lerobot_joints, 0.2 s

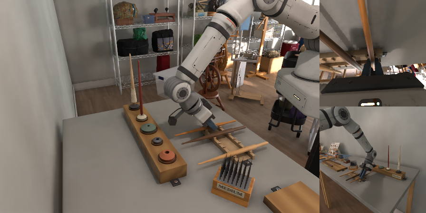R joints -25 62 79 1 80 1, 504 211 824, -59 -26 -76, 41 -91 0, 10. Torso joints 529. Camera 651 905 1258, 6 -89 -45, -100 -5 -3
{"j1.pos": -25.2, "j2.pos": 61.7, "j3.pos": 78.7, "j4.pos": 0.7, "j5.pos": 79.8, "j6.pos": 0.5, "grip.pos": 9, "t1.pos": 529.3}

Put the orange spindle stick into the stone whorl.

{"j1.pos": -25.2, "j2.pos": 58.6, "j3.pos": 80.5, "j4.pos": 0.4, "j5.pos": 78.7, "j6.pos": 0.8, "grip.pos": 0, "t1.pos": 529.4}
